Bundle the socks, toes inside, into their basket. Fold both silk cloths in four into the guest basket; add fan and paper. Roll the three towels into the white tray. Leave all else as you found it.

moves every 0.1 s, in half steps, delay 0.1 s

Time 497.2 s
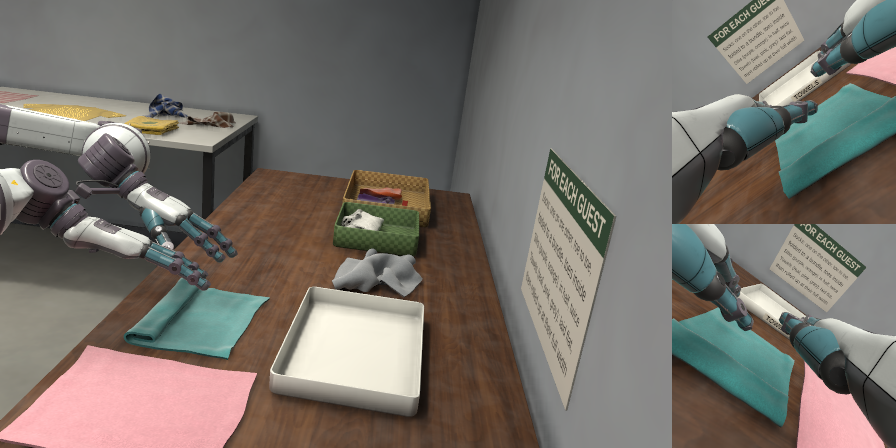C521 R425638500524597496597476491036t572628592i538677619m506690626e331581402 L432639544524597496406524522070t594439636i532354646m506342648e364609663

Lt444549509i499511505m500519504
Lt475525497m500508501
Lt487511497
hold
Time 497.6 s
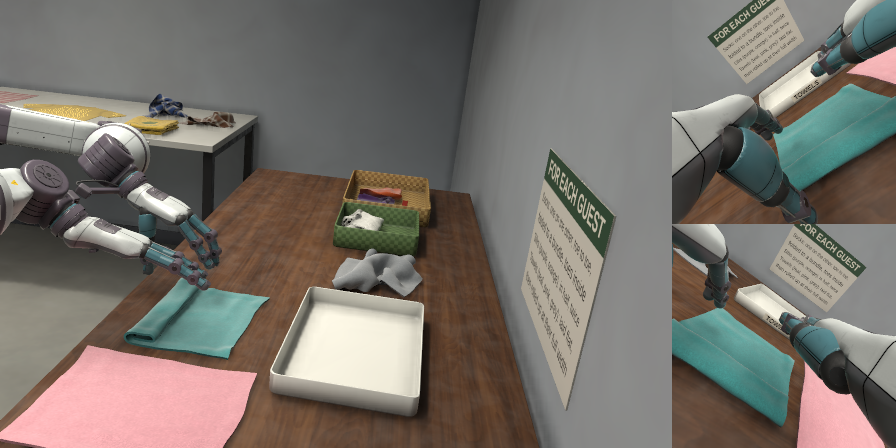C521 R425638500524597496597476491036t572628592i538677619m506690626e331581402 L432639544524597496406524522119t528509653i530370653m506369654e364609664

Rt501500500i500500501
Rt515489506i498493508m500496504
Rt528458527i496484517m500482516
Rt514421548i494466527m499466522
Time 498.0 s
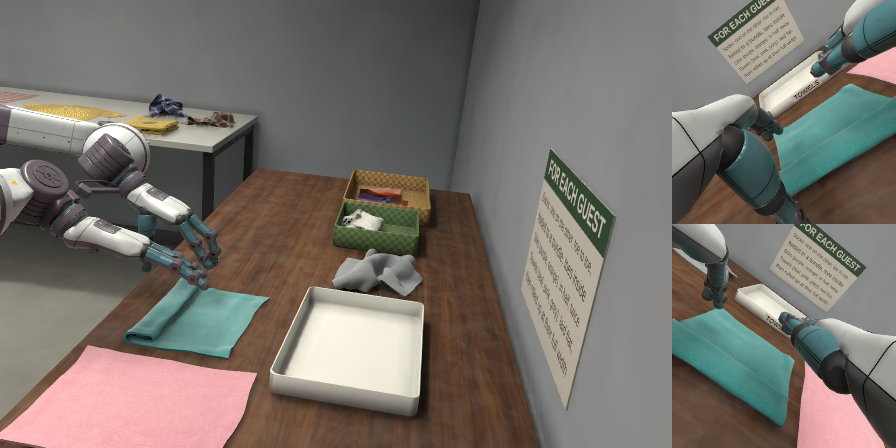C521 R425638500524597496597476491038t580623595i537674623m506687628e331581402 L432639544524597496406524522119t522514652i530370654m506370654e364609663

Rt471394556i494465524m499456521
Rt431399538m500459514
Rt433432515i498483508m500474507
Rt462464499
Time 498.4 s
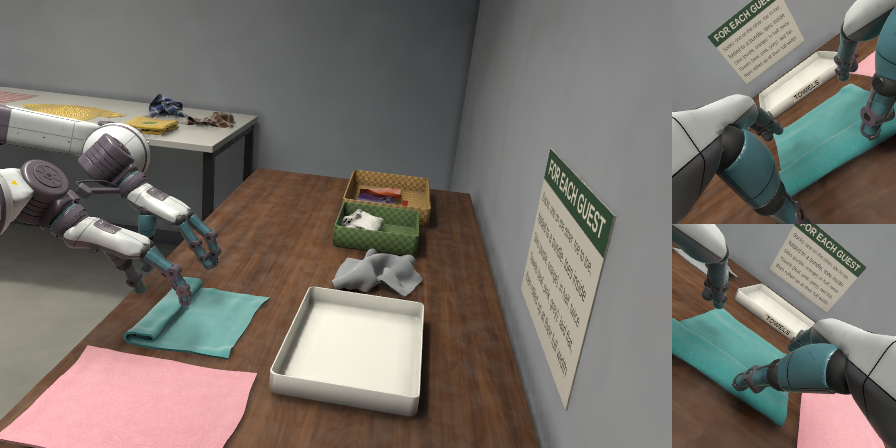C521 R425638500524597496597476491108t551510656i530638650m506638653e331581402 L432639544524597496406524522119t522514652i530370654m506370654e364609663

Rt485485496i500494503m500496501
Rt493494498
hold
hold
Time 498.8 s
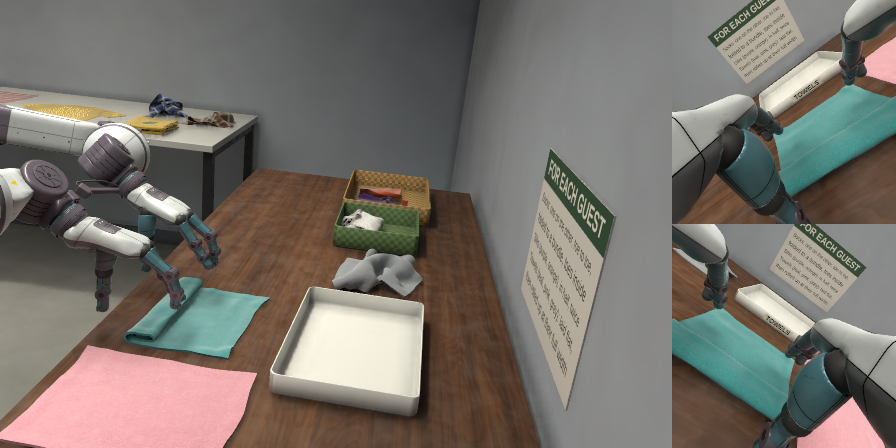C521 R425638500524597496597476491119t523487652i530629654m506631655e331581402 L432639544524597496406524522119t522514652i530370654m506370654e364609663

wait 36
Rt500503501i500497501m500496500 Lt500492501i500506501m500503500
R500502500t500506502i500493501m500493500 L502502499501500502500t500488501i500509501m500507500
R499504498500500503500t500509501i500490500m500490500 L502504499t500486501i500511501m500510500
R499506498t499511501i500490500m500489500 L500506500500500503500t499488500i500510500m500511500
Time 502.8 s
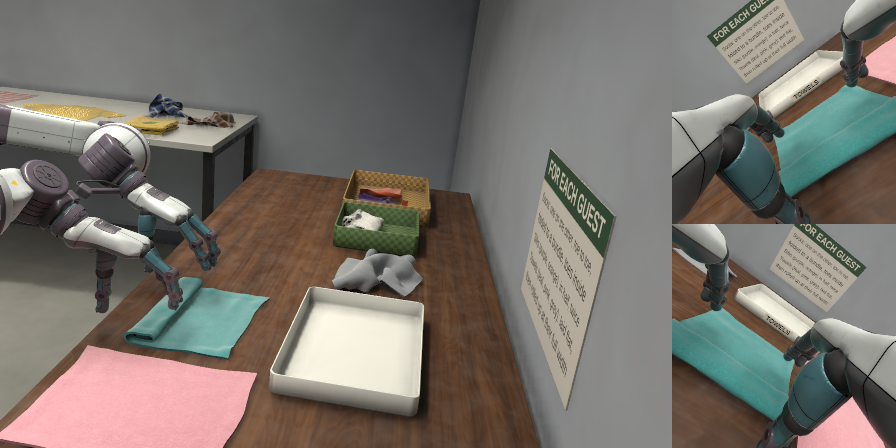C521 R425639500523597496597476491110t522492653i530621655m506624655e331581402 L432639544523597496405523522105t522503653i530380655m506376654e365609663

R500504500t499511500i500491499m500489500 L498506501500500503500t499489500i500510500m500511500
R498504501501500502500t499510500i500491500m500489500 L500504500t500489500i500511500m500511500
R498504501t500510500i500490500m500489500 L500504500501500502500t500489500i500511500m500511500
R499506498500500503500t500510500i500489500m500489500 L500504500t500489500i500511500m500511500
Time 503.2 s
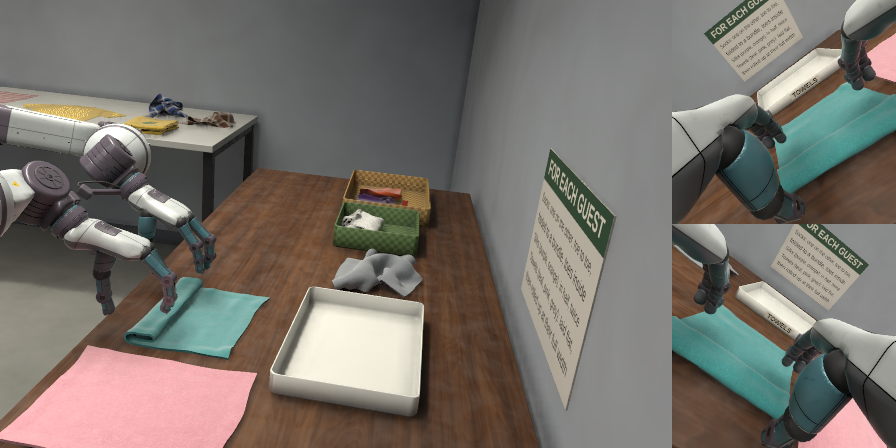C521 R425639500522597497597478491085t521505654i530609655m506610655e331581402 L432640544522598496405522522078t521489653i530393655m506390654e365610663

R499506498t500510500i500489500m500489500 L500504500500500503500t500488500i500511500m500511500
R498504501500500503500t500509500i500489500m500489500 L500504500t500490500i500511500m500511500
R498504501t500509500i500489500m500489500 L500504500500500503500t500491500i500511500m500512500
R498504501501500502500t500509500i500489500m500489500 L500504500t500492500i500511500m500512500
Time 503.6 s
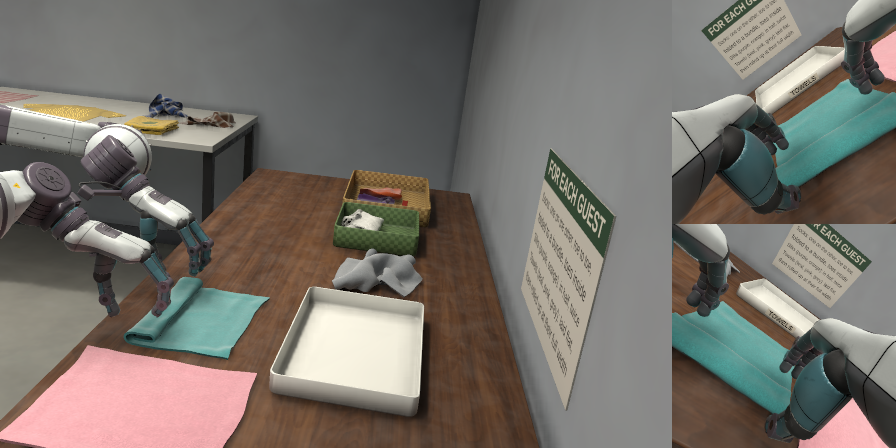C521 R425640500520598496597479491060t521516654i530595655m506597655e332581402 L432641544520598496405520522052t521477653i530407655m506403654e365610663

R499504498501500502500t500509500i500489500m500488500 L500504500501500502500t500492500i500506500m500512500
R500504500t500509500i500495500m500495500 L500504500501500502500t500498500i500506500m500505500
R500504500500500503500t500510500i500496500m500495500 L500504500t500498500m500505500
R498506501t501506499i500494499m500497499 L500504500500500503500t500498500
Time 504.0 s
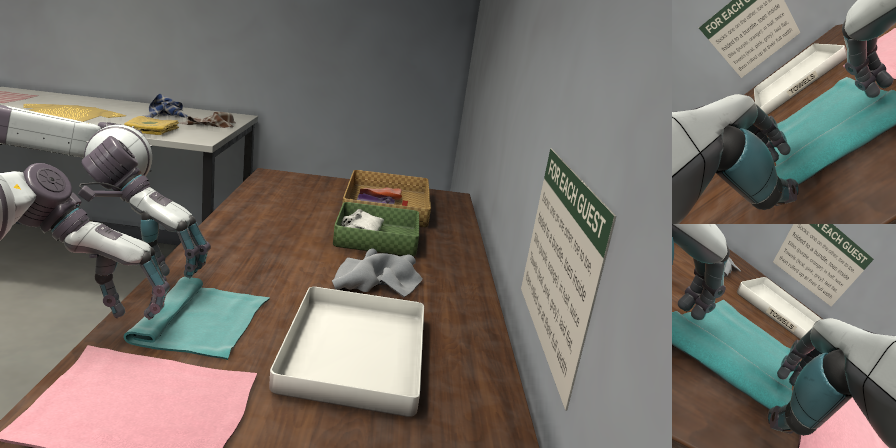C521 R424641500519598497598481491039t521527654i530586655m506587655e332582402 L432642544519598497404519522037t521471653i530415655m506414654e365610663

Rt500500499i500498500m500498500 L500506500t501494499i500505499m500503499
R498504501501500502500t500501500m500499500 Lt500500501i500500499m499501500
R497504500t500507499i500497500m500498500 L500504500501500502500t500499500i500501500
R499506498500500503500t501518496i500490497m500495498 L500504500i500498501
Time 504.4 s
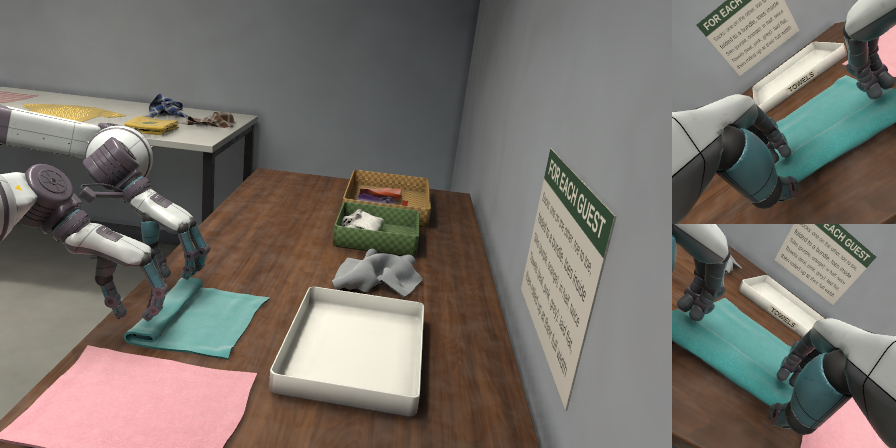C521 R424642500518598497598482491035t521529653i530583655m506585654e332582403 L432643544518598497404518522031t522469653i530418654m506416654e365611662

R500508500500500503500t500501500i500501500m499500500 L500508500501500502500
R501510502m500501500 L500510500i500499500
R500510500501500502500m500503501 L500512500500500503500
R500510500 L500512500
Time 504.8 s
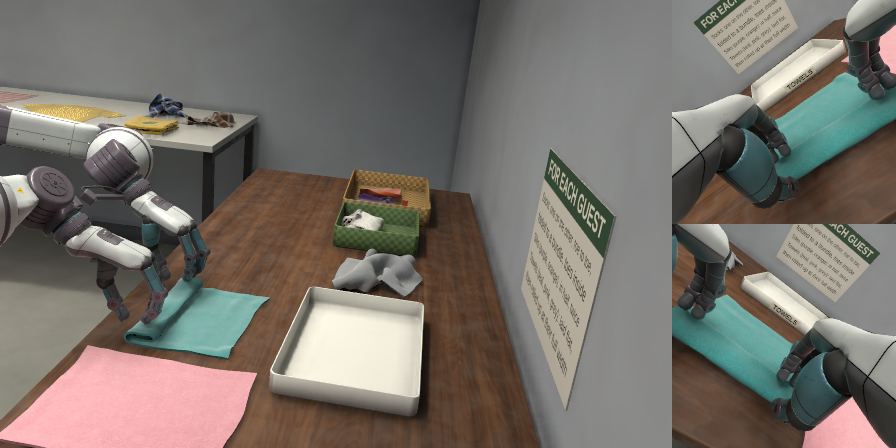C521 R424644500517599497598483491030t521533653i530583655m506584654e332583403 L432644544516599497404517522032t522468653i530416655m505416654e365611662

R500510500 L500510500
R500512500 L498510501
R500510500501500502500 L498512501501500502500
R500510500 L500512500
